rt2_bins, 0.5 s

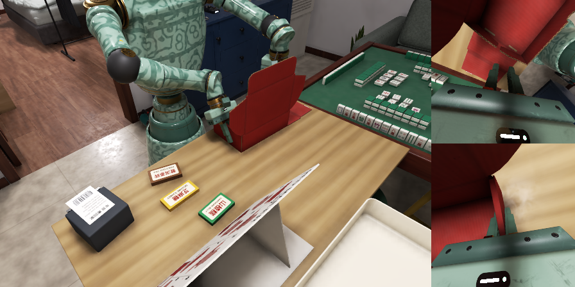R 537 -97 810, 53 -6 -85, -10 -99 0, 9. L 513 167 889, 0 0 -100, -96 -26 0, 20. Base. Camera 1079 -636 1442, -58 49 -65, 68 73 -5

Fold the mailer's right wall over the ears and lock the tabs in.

0 128 127 128 130 127 129 255 129 150 126 128 128 200 231 128 128 128
